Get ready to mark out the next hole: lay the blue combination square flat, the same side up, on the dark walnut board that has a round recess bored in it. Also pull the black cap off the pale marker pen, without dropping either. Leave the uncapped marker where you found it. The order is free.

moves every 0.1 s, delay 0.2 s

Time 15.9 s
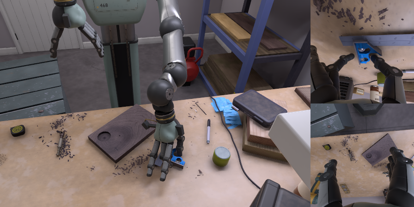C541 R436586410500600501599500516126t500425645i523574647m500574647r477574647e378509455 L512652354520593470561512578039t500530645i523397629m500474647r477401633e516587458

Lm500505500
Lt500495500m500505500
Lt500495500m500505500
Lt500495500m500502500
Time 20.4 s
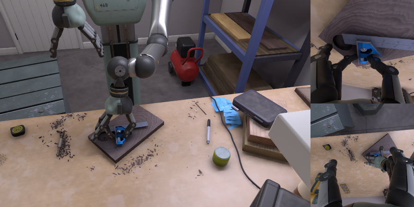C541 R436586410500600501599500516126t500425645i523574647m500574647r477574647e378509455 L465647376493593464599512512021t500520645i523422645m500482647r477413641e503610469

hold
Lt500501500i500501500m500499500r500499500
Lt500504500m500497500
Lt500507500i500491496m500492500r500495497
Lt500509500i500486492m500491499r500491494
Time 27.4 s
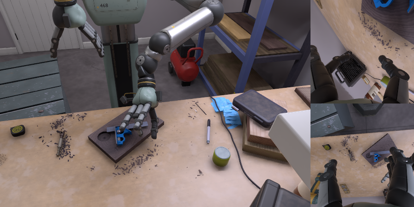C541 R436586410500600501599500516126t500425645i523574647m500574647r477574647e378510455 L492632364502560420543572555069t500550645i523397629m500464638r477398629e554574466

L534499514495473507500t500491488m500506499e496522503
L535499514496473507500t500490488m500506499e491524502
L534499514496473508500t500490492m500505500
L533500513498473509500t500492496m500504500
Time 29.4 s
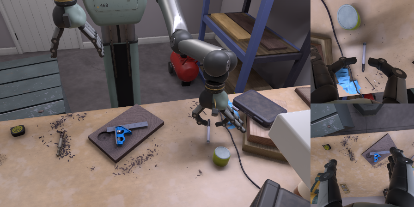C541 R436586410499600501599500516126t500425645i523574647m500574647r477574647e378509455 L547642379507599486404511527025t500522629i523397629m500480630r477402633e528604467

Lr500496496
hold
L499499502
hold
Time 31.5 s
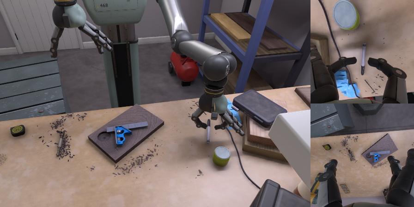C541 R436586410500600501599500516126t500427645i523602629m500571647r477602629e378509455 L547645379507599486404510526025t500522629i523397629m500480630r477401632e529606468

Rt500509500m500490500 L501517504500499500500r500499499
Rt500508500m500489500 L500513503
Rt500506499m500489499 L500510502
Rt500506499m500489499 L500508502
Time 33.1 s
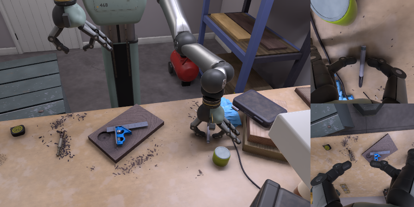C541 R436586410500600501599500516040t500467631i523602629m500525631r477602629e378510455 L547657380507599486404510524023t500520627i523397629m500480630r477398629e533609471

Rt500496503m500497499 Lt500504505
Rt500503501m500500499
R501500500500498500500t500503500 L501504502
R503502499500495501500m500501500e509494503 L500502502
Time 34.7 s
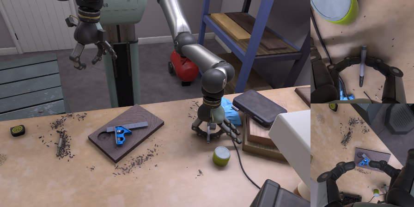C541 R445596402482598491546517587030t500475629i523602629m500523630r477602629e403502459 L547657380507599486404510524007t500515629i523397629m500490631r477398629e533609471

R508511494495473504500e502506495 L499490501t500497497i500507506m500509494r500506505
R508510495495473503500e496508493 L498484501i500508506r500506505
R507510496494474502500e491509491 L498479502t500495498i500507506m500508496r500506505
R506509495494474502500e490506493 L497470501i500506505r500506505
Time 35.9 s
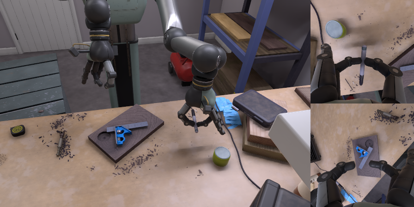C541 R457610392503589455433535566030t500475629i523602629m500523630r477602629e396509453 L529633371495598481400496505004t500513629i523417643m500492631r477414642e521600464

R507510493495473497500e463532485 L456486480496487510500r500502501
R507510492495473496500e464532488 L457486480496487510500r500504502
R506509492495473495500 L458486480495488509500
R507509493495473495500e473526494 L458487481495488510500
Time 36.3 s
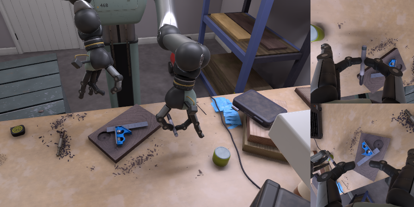C541 R460615389525585454415541531030t500475629i523602629m500523630r477602629e382519448 L509627362485595473403481487004t500513629i523417643m500492631r477416642e514597462

R507509494495473496500e477531493 L460487482495488510500r500503501
R507510492495473496500e484528494 L464487483495489509500
R508510491495473496500 L469490486496491507500
R509509491496474496500 L478492491497493505500r500502501
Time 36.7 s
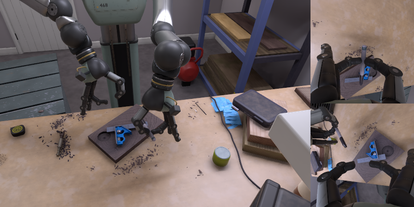C541 R464619385547580463412548492030t500475629i523602629m500523630r477602629e369530445 L491622353477590464411466471004t500513629i523417643m500492631r477420644e508593460

R510507488496477496500 L487494495498495504500
R514503481497483497500
R515499478498490498500
R513497482
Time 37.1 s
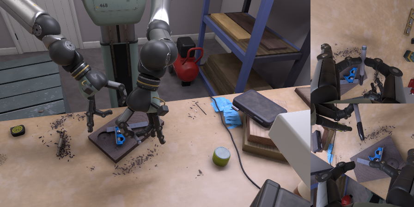C541 R467623380562575479424551459030t500475629i523602629m500523630r477602629e368538443 L482619349474588459416459464004t500513629i523417643m500492631r477422645e504591460

R509497489 L501499502
R504497495
R501499499
R500499500
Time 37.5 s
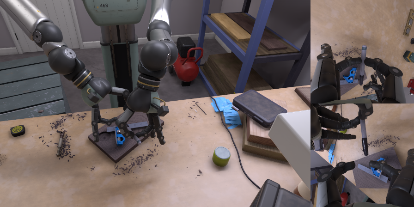C541 R472623372564574482427551454030t500475629i523602629m500523630r477602629e376541440 L482619349474587459416458464004t500513629i523417643m500492631r477422645e503591460

hold
hold
hold
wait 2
R500499502 L500498503
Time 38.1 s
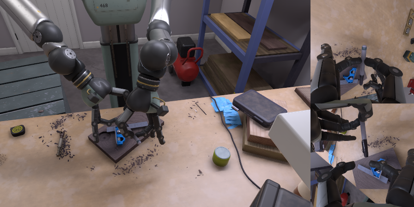C541 R472622372564574481427551455030t500475629i523602629m500523630r477602629e376541440 L482619349474587459416459464004t500513629i523417643m500492631r477422645e503591460

hold
R500499502
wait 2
R501502497
R503505492t500499499 Lt500490494i500493495m500515490r500497498
R505505489t500503498i500499502m500494498r500499502 Lt500485489m500523482r500496498
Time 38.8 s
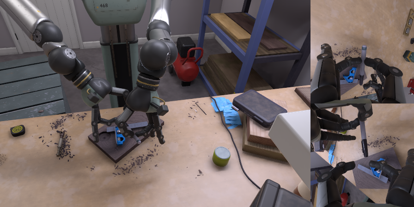C541 R472622372564574481427551455030t500475629i523602629m500523630r477602629e376541440 L482619349474587459416459464004t500513629i523417643m500492631r477422645e503591460

R507503487t500501500i500501500m500499500r500501500 Lt500483488m500526479r500498499
R507500487t500501500i500500501m500498500r500500501 Lt500482488i500495497m500527479r500501500
R507497491t500506498i500496504m500492497r500496504 Lr500502501
R504497496t500499500i500499500m500500501r500499500 Lr500502501
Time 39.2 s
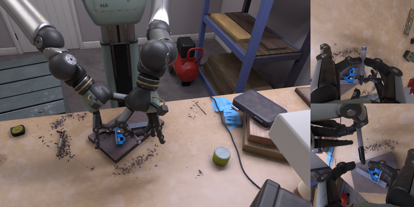C541 R474625367564574481427551455026t500476628i523603629m500520629r477603629e381544438 L482619349474587459416459464004t500513628i523415643m500492630r477419644e503591460

Rt500503499i500499501m500495498r500499501
R500499501t500499501i500502498m500505502r500502498
Rt500501501m500500501
Rt500504501m500497502
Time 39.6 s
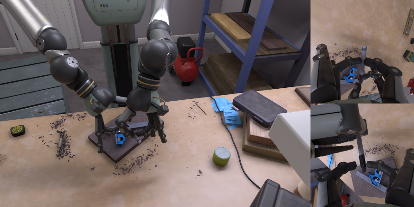C541 R475624364564574482427551455022t500478628i523601631m500517629r477601631e384545438 L482619349474587459416458464003t500512628i523411640m500492631r477421645e503591460

Rt500505501m500496501
Rt500505500m500495500
Rt500505500i500503497m500495500r500503497
Rm500495500
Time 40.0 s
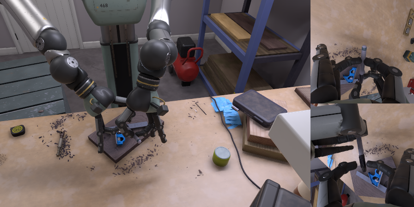C541 R475624363564574481427551455018t500480629i523599632m500516631r477599632e384545437 L482619349474587459416459464003t500512628i523411640m500492631r477422645e503591460

Rt500503500m500500501
Rt500504500m500501500
Rt500504500
Rt500504499
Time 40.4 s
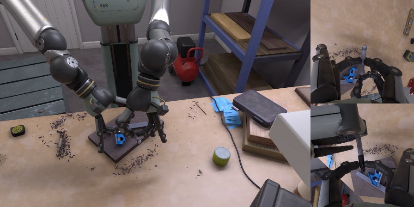C541 R475624363564574481427551455010t500485629i523599632m500513631r477599632e384545437 L482619349474587459416459464003t500512628i523411640m500492631r477422645e503591460

Rt500504499
Rt500504500
Rt500499500
Rt500505496i500502498m500488493r500502498
Rt500511491i500499501m500478485r500499500
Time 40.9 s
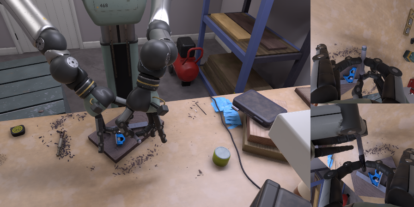C541 R475624364564574481427551455007t500489629i523599632m500514631r477599632e384545437 L482619349474587459416459464003t500512628i523411640m500492631r477422645e503591460

Rt500516487i500496503m500473479r500496503
Ri500494504m500474481r500495504
Rt500514490i500493505m500477485r500495503
Ri500493504m500478486r500497502
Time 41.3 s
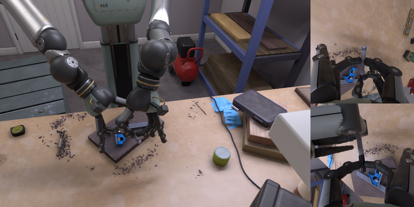C541 R475624364564574481427551455005t500489629i523596635m500512630r477594637e384545437 L482619349474587459416458464003t500512628i523411640m500492631r477422645e503591460

Rt500515488i500493504m500476483
Rt500514490i500493504m500478486
Rt500516488i500493504m500475482r500502499
R500499503t500517487i500493504m500474481 L501499502
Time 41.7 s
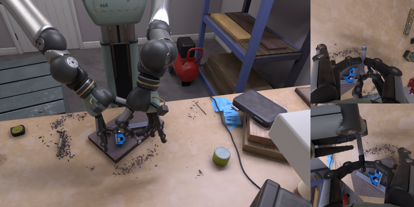C541 R475624364564574481427551455005t500489629i523587640m500512630r477587641e384545437 L482619349474587459416458464003t500512628i523411640m500492631r477422645e503591460

R499499504t500518486i500494503m500473480 L501499501
R498500504 L502498500
R498500505
R498501506 L504498499
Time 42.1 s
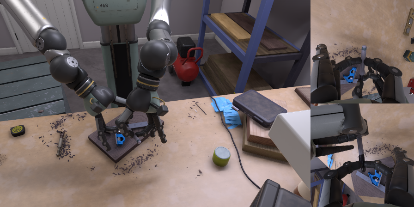C541 R475624364564574481427551455005t500489629i523580644m500512630r477589640e384545438 L482619349474588459416459464003t500512628i523411640m500492631r477422645e503591460

R498499505t500517487i500498501m500475482r500499500 L503499499
R499499504t500513490i500496502m500480487r500498501
R499499504t500510493i500495502m500485492r500497502 L501498501
Rt500509494i500497501m500487493r500495503
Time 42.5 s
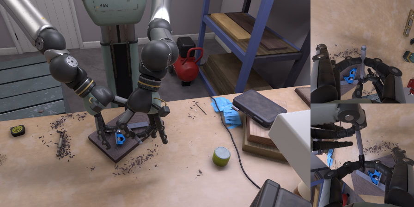C541 R474625365564574481427551455004t500490629i523579645m500512631r477588641e382544438 L483619348474588459416459464003t500512628i523411640m500492631r477422645e504589459

Ri500499500r500497502
Ri500502499r500501499
Rr500501499
L500499502
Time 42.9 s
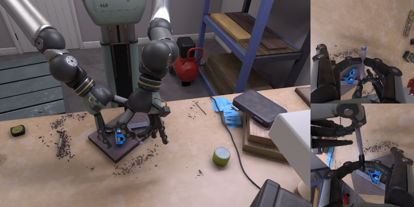C541 R474625366564574481427551455004t500489629i523575646m500511631r477584643e382544438 L483618347474587459416459464003t500512628i523411640m500492631r477422645e504588459

R499499503r500498501 L501499501
R498500506 L502498499
R496500508r500497501 L503498498
R495500509 L504498498
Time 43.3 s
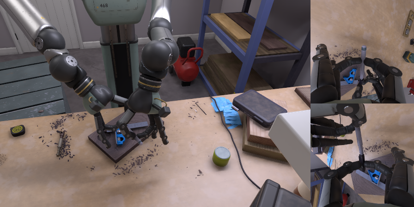C541 R474625366564574481427551455004t500489629i523576646m500511631r477585642e381544438 L483618347474587459416459464003t500512628i523411640m500492631r477422645e504588459

R492501511500500501500 L508498498500501499500
R487503510500502502500i500501500r500496502 L513499500500503498500
R476505504500505505500 L522503509502506495500
R465506496500508509500e490497503 L530508519503508493500
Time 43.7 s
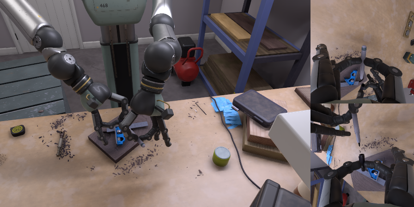C541 R471626370563575481426551455004t500489629i523577646m500511631r477582643e377543439 L485618345475588460415460465003t500512628i523411640m500492631r477422645e506584457

R457506491501511512500e492497503 L536511525504511491500
R453508490501512513500e492501502 L539512527504512490500e518510503
R452508490501512513500t500510493m500486492r500499500e495500501 L541511527504513490500
R451509490500512513500t500512492m500483490e499499500 L541512528505513490500
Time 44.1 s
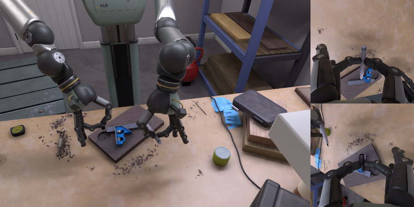C541 R454629368549583474415540466004t500489629i523578645m500511631r477578645e372541441 L499622352480592466407471476003t500512628i523411640m500492631r477422645e511587458

R452508490500512514500t500513490m500480487e500501500 L540512528505513489500
R452508489500512514500t500514489m500479486e504503498 L540513527505513489500
R451508489501513513500t500515488m500477484 L541512527505512489500
R452508490501513513500t500517486m500474481 L539512527505512490500
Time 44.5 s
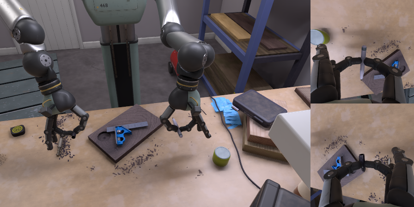C541 R432633363527591468404523483004t500490629i523578646m500512631r477577645e368540442 L517628363491596475401488493003t500512628i523411640m500492631r477422645e518594461

R452508489500512513500t500516487m500475482e508509495 L540512528505513490500
R453508489500512513500t500514489i500499500m500479486r500499500e510512494 L539512527504513490500
R452510489500512513500t500515488m500477484e512515493 L536515525504511490500
R455511490500511513500t500514489m500479486e514517493 L529519521504509492500
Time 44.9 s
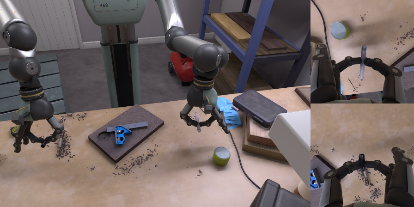C541 R410637358504594466400504501004t500490629i523578646m500512631r477577645e369541442 L535634373502598481401504512003t500512628i523411640m500492631r477422645e523600464

R467517494500508510500t500515488m500477484r500501500 L518523513503506495500
R479523496500506506500t500517486i500501500m500475481 L510526508501503497500
R491523499500503503500t500517487m500475482 L504522504
R498518501t500513490i500498501m500480487r500498501 L500518503
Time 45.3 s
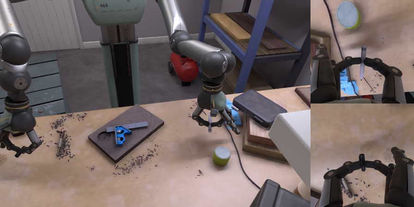C541 R393644355484593468402488515004t500490629i523576646m500512631r477577645e372547439 L547644380510598485404514524003t500512628i523411640m500492631r477422645e528606468

R500509501t500510493i500496501m500485492r500496502 L500509502500500500500
Rt500509493i500498501m500487493r500497501
Rr500499500
Ri500502499r500502499
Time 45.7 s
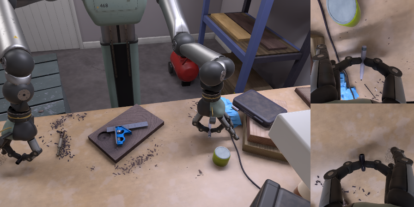C541 R391651354482593469402486517004t500490629i523575646m500512631r477575646e374552438 L547650380511598485404514524003t500512628i523411640m500492631r477422645e531608470

R500499502
hold
L499498501
L498498501
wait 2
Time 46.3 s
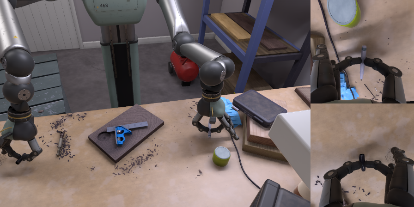C541 R391651354482593469402486517004t500490629i523576646m500512631r477576646e374552438 L547650380511598485404514524003t500512628i523411640m500492631r477422645e531608470

hold
R500502501t500507495i500501500m500491495 L500502502t500486490i500501501m500523482r500502501
R500506501t500505496m500493497 L500506502t500489493m500519487r500503501
R500508502t500504497m500495498 L500507502t500493496m500513492
R500508502t500503497i500503499m500496498r500503499 L500506502t500494497m500510494r500501500
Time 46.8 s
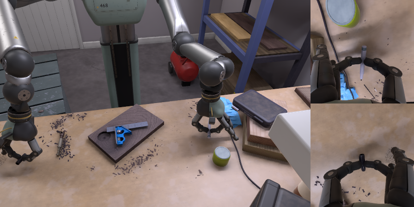C541 R391652354482593469402487517004t500490629i523577645m500512631r477576646e374553438 L547651380511598485404514524003t500512628i523412640m500492631r477422645e531608470

R500507501t500503498i500506497m500497499r500507497 L500506503t500495497m500508495r500499500
R500507501t500502498i500508496m500497499r500509495 L500507503t500496497m500507496
R500507502i500509495r500509495 L500506502t500497498i500499499m500506497r500497499
R500507502i500507496r500507496 L500506502i500497498r500496498
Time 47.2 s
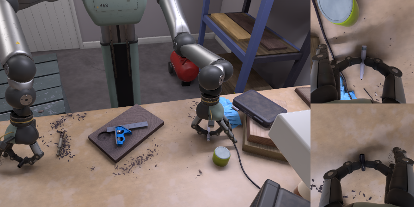C541 R391656354482593469402486517005t500489629i523581644m500512631r477580644e375555438 L547655380511598485404514524004t500513629i523412641m500492631r477424646e532609471

Ri500505497r500505497 Lt500497499m500505497r500493497
R501501501t500502499i500503498m500496497r500503498 Lr500492496
Li500496497r500492496
Ri500502498m500496498r500502499 Lt500497499i500495496m500505498r500494496
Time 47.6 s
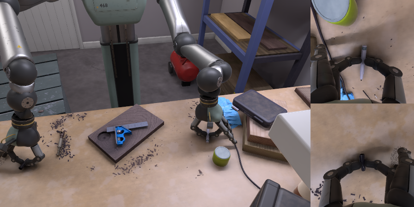C541 R391658354482593469402487517005t500489629i523589640m500512632r477589639e376557437 L547656380512598485404515524004t500514629i523409639m500492631r477418643e533610472

Ri500503498r500502499 Lm500504498r500494496
Rm500497499r500503499 Li500498498r500495497
Ri500503498r500502499 Lt500498499r500496497
R500501501 Li500502501r500497498
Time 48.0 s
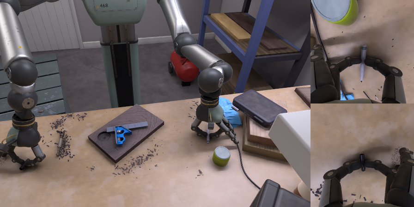C541 R391658354482593469402486517005t500489629i523591638m500512631r477591638e376557437 L547657380511598485404514524005t500514629i523405636m500491632r477410639e533610472

Rt500501499r500504497 Li500501501
Ri500501499 Lr500498499
R500500502 Li500499500
Ri500501499
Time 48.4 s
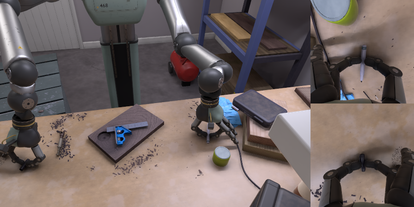C541 R391659354482593469402486517006t500489629i523593636m500512631r477593637e376557437 L547657380511598485404514524005t500514629i523406636m500491632r477407636e533610472

hold
Li500497497
Rm500497499 Li500497498m500504498
Rt500501500m500499500 Lt500499499i500499499m500502499
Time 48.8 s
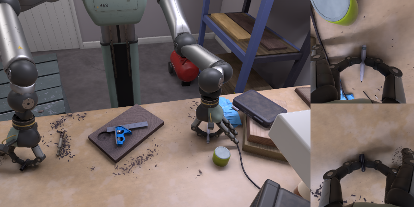C541 R391659354482593469402487517006t500489629i523594635m500512631r477597634e376557437 L547657380511598485404514524005t500514629i523405636m500491632r477406636e533610472

Rt500499500m500501500 Lt500501500i500500501m500499500
Li500501501
Rt500498500m500501500 Lt500501500m500499500
Rm500501500 Lt500502500m500499500
